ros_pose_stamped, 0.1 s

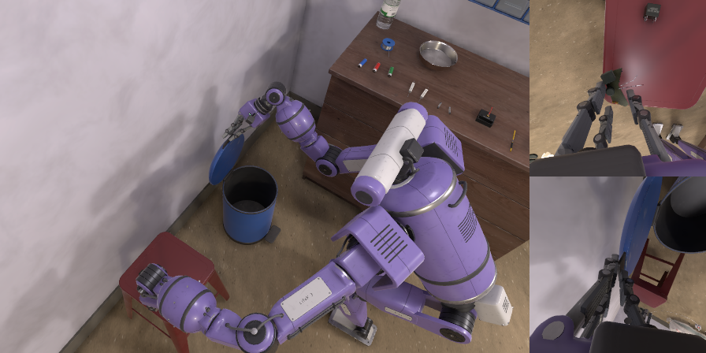R 795 -65 634, 41 50 -76, -91 18 -37, 10. L 623 554 507, 0 0 -100, 32 -95 0, 35. Camera 247 722 1853, 23 -48 -84, -84 -54 8
right_pose: {position: {x: 0.7954, y: -0.0645, z: 0.6338}, orientation: {x: -0.637, y: 0.689, z: 0.046, w: 0.343}}
right_gripper: {position: 0.0101}
left_pose: {position: {x: 0.6227, y: 0.5543, z: 0.5071}, orientation: {x: 0.987, y: 0.162, z: 0.001, w: 0.002}}
left_gripper: {position: 0.0350}

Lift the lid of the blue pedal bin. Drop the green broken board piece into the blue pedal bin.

right_pose: {position: {x: 0.7953, y: -0.0647, z: 0.6333}, orientation: {x: -0.637, y: 0.688, z: 0.046, w: 0.343}}
left_pose: {position: {x: 0.6233, y: 0.5292, z: 0.5086}, orientation: {x: 0.987, y: 0.162, z: 0.013, w: 0.015}}
left_gripper: {position: 0.0237}
